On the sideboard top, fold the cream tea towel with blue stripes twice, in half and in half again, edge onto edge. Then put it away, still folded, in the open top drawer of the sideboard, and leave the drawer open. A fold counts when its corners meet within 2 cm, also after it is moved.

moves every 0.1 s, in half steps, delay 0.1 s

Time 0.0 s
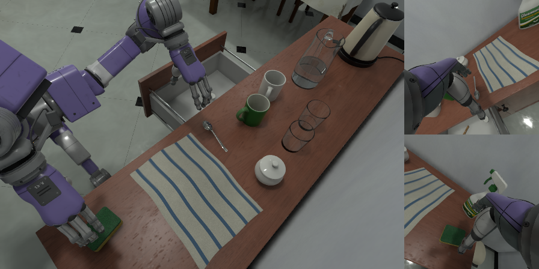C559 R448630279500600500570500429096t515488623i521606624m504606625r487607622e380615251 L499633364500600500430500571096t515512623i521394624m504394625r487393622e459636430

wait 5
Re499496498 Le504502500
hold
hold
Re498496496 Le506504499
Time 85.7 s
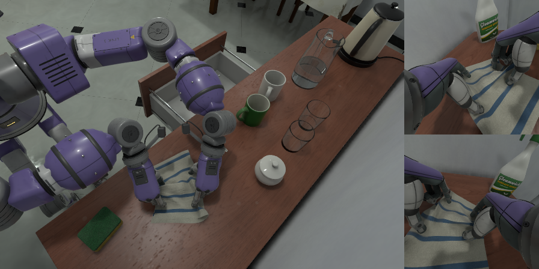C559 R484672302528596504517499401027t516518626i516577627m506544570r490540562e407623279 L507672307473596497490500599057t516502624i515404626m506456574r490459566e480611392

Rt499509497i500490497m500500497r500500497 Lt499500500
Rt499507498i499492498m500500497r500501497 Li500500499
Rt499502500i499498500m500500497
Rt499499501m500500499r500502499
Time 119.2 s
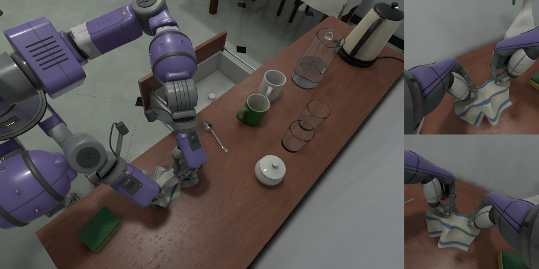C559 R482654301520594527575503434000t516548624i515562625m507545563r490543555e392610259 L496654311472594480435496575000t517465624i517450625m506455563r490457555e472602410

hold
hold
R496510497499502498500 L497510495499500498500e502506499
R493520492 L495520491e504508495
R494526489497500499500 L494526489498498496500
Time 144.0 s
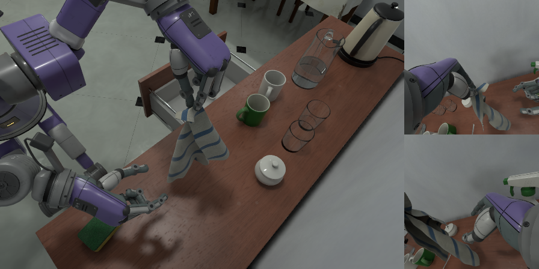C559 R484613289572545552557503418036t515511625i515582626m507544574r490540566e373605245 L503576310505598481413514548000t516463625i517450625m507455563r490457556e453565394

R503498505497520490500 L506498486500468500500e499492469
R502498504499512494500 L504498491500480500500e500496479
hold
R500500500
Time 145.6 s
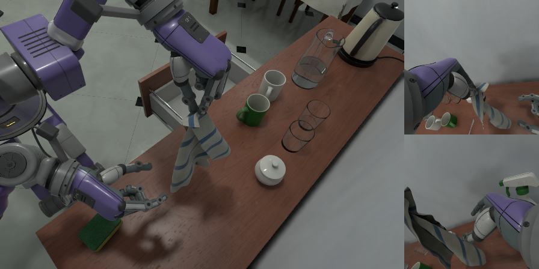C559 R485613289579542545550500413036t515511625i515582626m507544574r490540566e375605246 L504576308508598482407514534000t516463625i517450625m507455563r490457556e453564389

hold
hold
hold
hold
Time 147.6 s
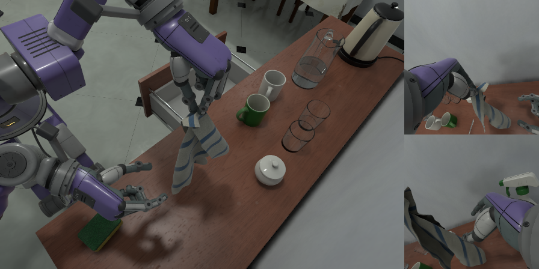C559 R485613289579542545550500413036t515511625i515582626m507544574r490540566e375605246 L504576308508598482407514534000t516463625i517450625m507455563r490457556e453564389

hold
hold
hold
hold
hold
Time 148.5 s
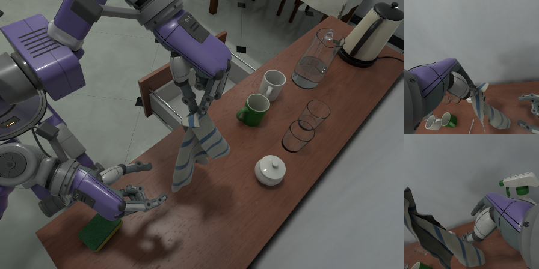C559 R485613289579542545550500413036t515511625i515582626m507544574r490540566e375605246 L504576308508598482407514534000t516463625i517450625m507455563r490457556e453564389

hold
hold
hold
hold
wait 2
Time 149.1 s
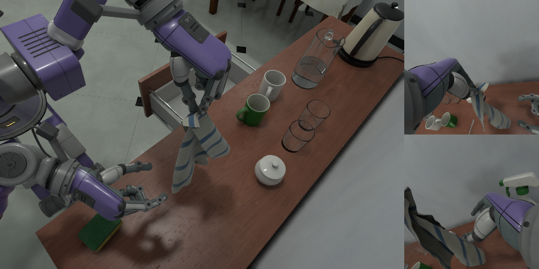C559 R485613289579542545550500413036t515511625i515582626m507544574r490540566e375605246 L504576308508598482407514534000t516463625i517450625m507455563r490457556e453564389

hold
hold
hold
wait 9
R499500498500496500500 L498502508499512498500
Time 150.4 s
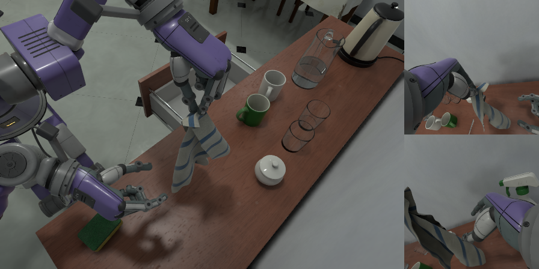C559 R485613289579542545550500413036t515511625i515582626m507544574r490540566e375605246 L504576308508598482407514534000t516463625i517450625m507455563r490457556e453564389

R496502497498490501500 L494504514496524497500
R496502497496486502500 L494504519495530498500
R496502497498486501500 L494502519495530498500
R497502495499486503500 L493502517495530498500
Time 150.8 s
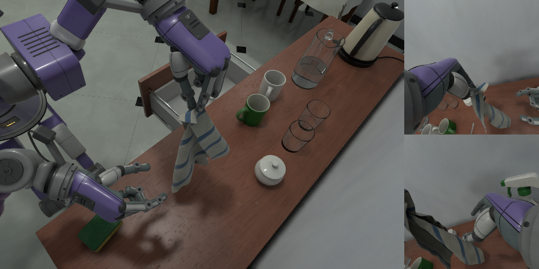C559 R484613289574544551557499418036t515511625i515582626m507544574r490540566e372606244 L503577311505597478416516551000t516463625i517450625m507455563r490457556e456569397

R497502495499486503500 L495502516495530498500
R497500495496486502500e486494494 L496504518495530498500
R496502497496486502500 L496504518495530498500
R496502497498486501500 L493502517496530500500
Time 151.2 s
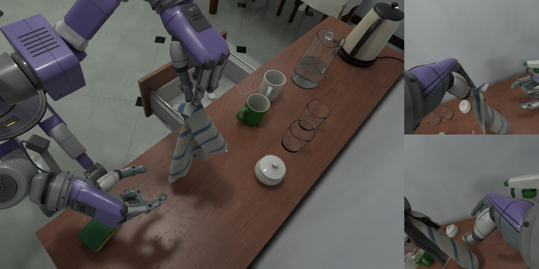C559 R483614288568546557565499424036t515511625i515582626m507544574r490540566e370605243 L502577315501596473429520567000t516463625i517450625m507455563r490457556e460576403

R496500497498486501500 L493502517496530500500
R495502496499486503500 L492504515495530498500
R497500499499488503500 L492504515493530499500
R497500499498488501500 L492504515495530498500
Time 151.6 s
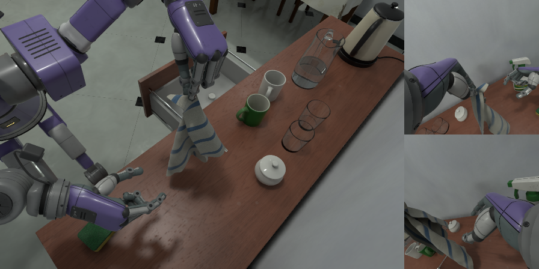C559 R482614288562547563571499430036t515511625i515582626m507544574r490540566e368605242 L500578317497595470443523579000t515463625i517450625m507455563r490457556e463581407

R497502499496486502500 L492502515495530498500
R497502499497486504500e490490499 L491504514495530498500
R497502499499486503500 L491502512495530498500
R496500500498486501500 L491504512495530498500
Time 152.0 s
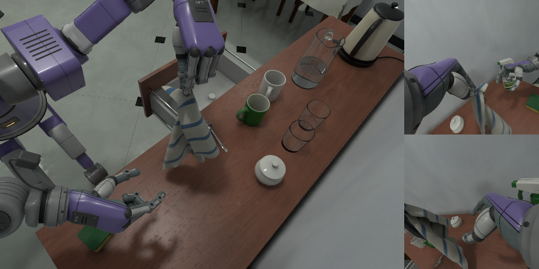C559 R481614288555549568578499437036t515511625i515582626m507544574r490540566e367604242 L498578320491594467462527588000t515463625i517450625m507455563r490457556e465586408

R496502500498486501500 L491502512496530500500
R498500501498488501500 L491504512496530500500
R499502503498488501500 L490502510495530498500
R497502504496486502500 L490504510495530498500
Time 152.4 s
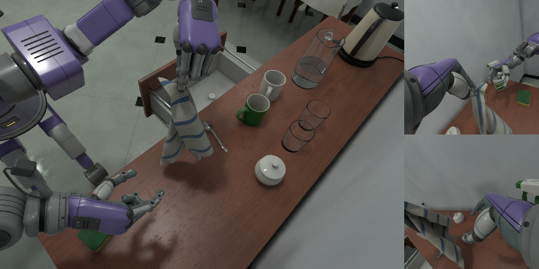C559 R480615289547550572584499446036t515511625i515582626m507544574r490540566e367605242 L496579323484593466485531594000t515463625i517450625m507455563r490457556e467588407

R497502504497486504500 L490502510495530498500
R496502502499486503500 L490502510495530498500
R497502504498486501500 L488504511495528498500
R498502501498486501500 L487504509495530498500
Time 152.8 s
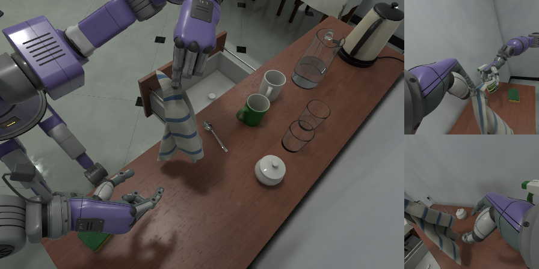C559 R479615289540552576589500454036t515511625i515582626m507544574r490540566e369609242 L493579325479592467503535594000t514463625i517450625m507455563r490457556e469590406

R497502504498488501500 L490502510496528500500
R499500503498492501500 L494502506497518499500
hold
hold
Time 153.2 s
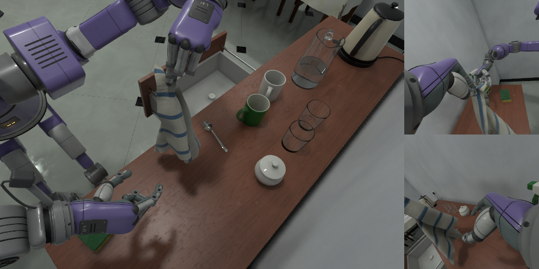C559 R479615290534553578592500460036t515511625i515582626m507544574r490540566e370610242 L492580327475591468518537591000t514463625i517450625m507455563r490457556e469590404

hold
hold
hold
hold
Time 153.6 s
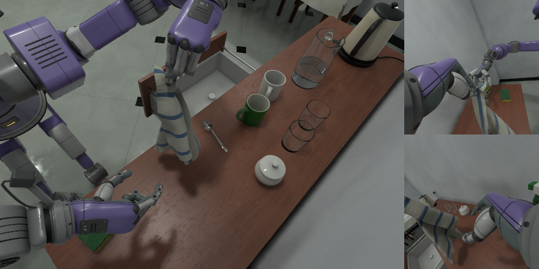C559 R479615290534553577592500460036t515511625i515582626m507544574r490540566e370610242 L492580327475591468518537591000t514463625i517450625m507455563r490457556e469590404

hold
hold
hold
hold
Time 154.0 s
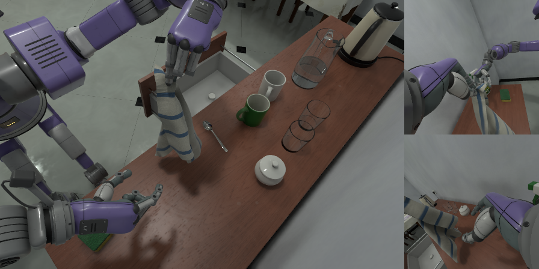C559 R479615290534553577592500460036t515511625i515582626m507544574r490540566e370610242 L492580327475591468518537591000t514463625i517450625m507455563r490457556e469590404

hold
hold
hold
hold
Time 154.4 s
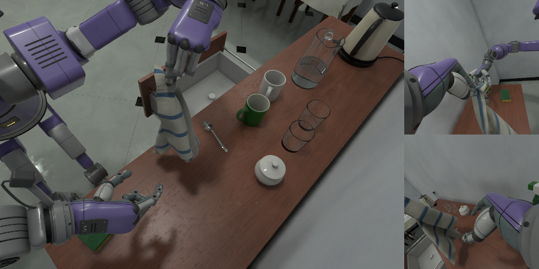C559 R479615290534553577592500460036t515511625i515582626m507544574r490540566e370610242 L492580327475591468518537591000t514463625i517450625m507455563r490457556e469590404

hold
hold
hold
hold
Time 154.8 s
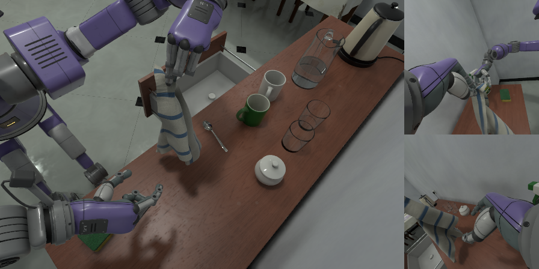C559 R479615290534553577592500460036t515511625i515582626m507544574r490540566e370610242 L492580327475591468518537591000t514463625i517450625m507455563r490457556e469590404

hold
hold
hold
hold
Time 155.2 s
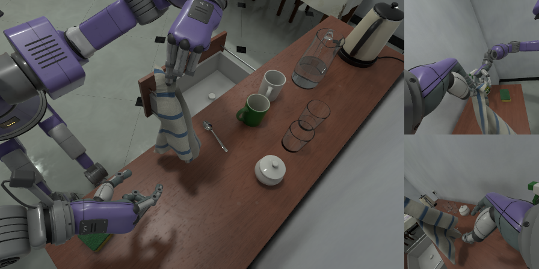C559 R479615290534553577592500460036t515511625i515582626m507544574r490540566e370610242 L492580327475591468518537591000t514463625i517450625m507455563r490457556e469590404

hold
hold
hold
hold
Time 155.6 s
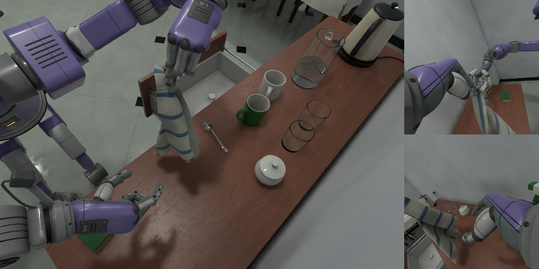C559 R479615290534553577592500460036t515511625i515582626m507544574r490540566e370610242 L492580327475591468518537591000t514463625i517450625m507455563r490457556e469590404

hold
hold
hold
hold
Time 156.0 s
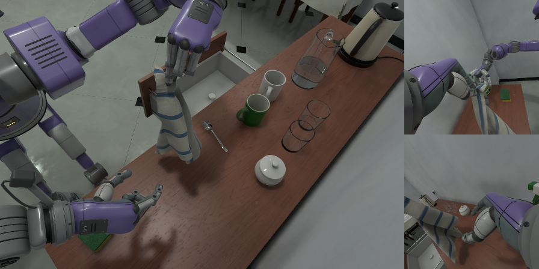C559 R479615290534553577592500460036t515511625i515582626m507544574r490540566e370610242 L492580327475591468518537591000t514463625i517450625m507455563r490457556e469590404

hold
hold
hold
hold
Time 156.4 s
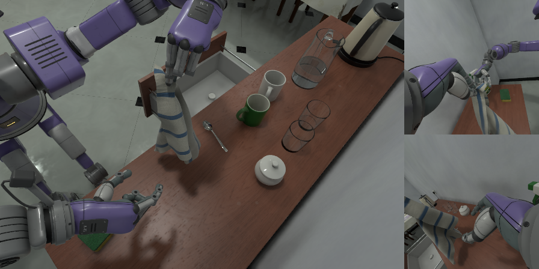C559 R479615290534553577592500460036t515511625i515582626m507544574r490540566e370610242 L492580327475591468518537591000t514463625i517450625m507455563r490457556e469590404

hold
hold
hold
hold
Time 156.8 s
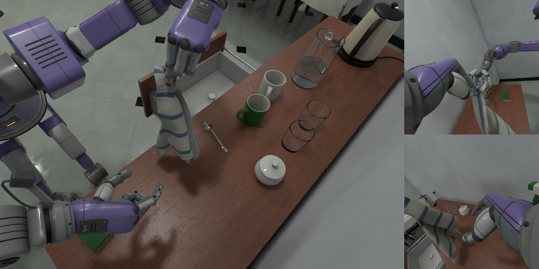C559 R479615290534553577592500460036t515511625i515582626m507544574r490540566e370610242 L492580327475591468518537591000t514463625i517450625m507455563r490457556e469590404

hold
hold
R501500502502510499500e488478499 L503500496498494501500
R500500504502520499500 L508498493496488502500
R500500509502526499500 L511498494496484500500
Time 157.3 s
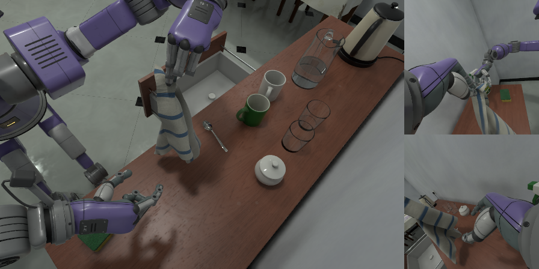C559 R479615290539553575589500454036t515511625i515582626m507544574r490540566e368606242 L492580326475591466514538591000t514463625i517450625m507455563r490457556e469591404

R500500509502526499500 L510498493495482498500
R502500508502526499500 L511498492496482500500
R502500508504524498500 L511498492496484500500
R503502510504524498500 L511498492496484500500
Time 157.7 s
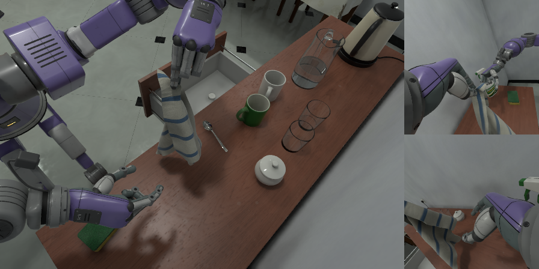C559 R480615291551552568580499440036t515511625i515582626m507544574r490540566e367599243 L494579324479590461504541591000t514463625i517450625m507455563r490457556e469592407

R502502508502526499500 L510500493496484500500
R502500508501526497500 L511500492496484500500
R502498508501526497500 L510498493493484499500
R502500508504526498500 L511498492493482499500
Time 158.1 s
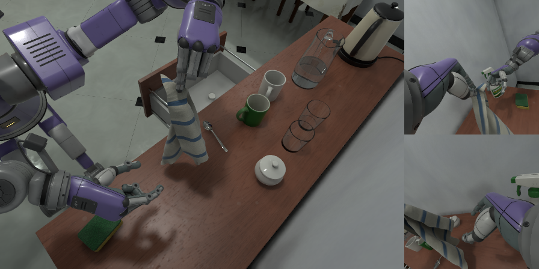C559 R481616293565550557567499425036t515511625i515582626m507544574r490540566e369599245 L497579322485588455493545589000t514463625i517450625m507455563r490457556e468593410

R503500510504526498500 L510498493496482500500
R503500510502524499500 L509500491496484500500
R503500510502524499500 L509500491496484500500
R503500510501526497500 L511500492496484500500
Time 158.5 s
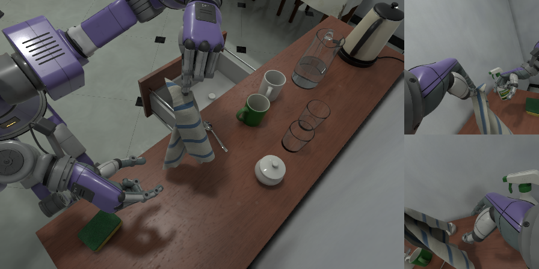C559 R482615294574548547554500416036t515511625i515582626m507544574r490540566e374598248 L499579320490586451483547586000t515463625i517450625m507455563r490457556e467594412

R503500510501524497500 L510498493496484500500
R503500505502516499500 L506498494
hold
hold
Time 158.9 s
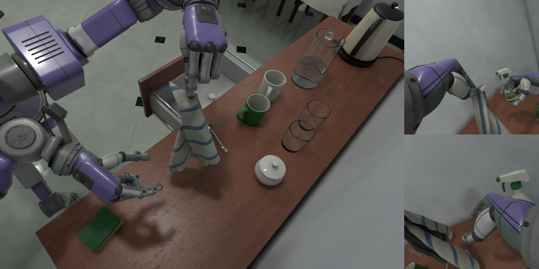C559 R482615295581547537541500409036t515511625i515582626m507544574r490540566e378597251 L501578319494585448476549583000t515463625i517450625m507455563r490457556e467595413

hold
hold
hold
hold
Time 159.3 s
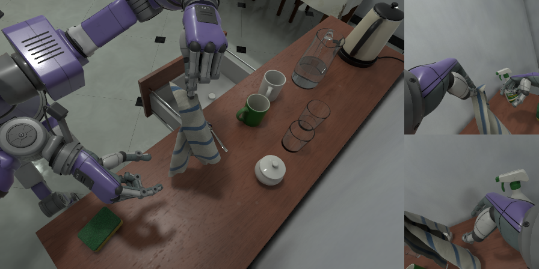C559 R482615295581547537541500409036t515511625i515582626m507544574r490540566e378597251 L501578319494585448476549583000t515463625i517450625m507455563r490457556e467595413

hold
hold
hold
hold
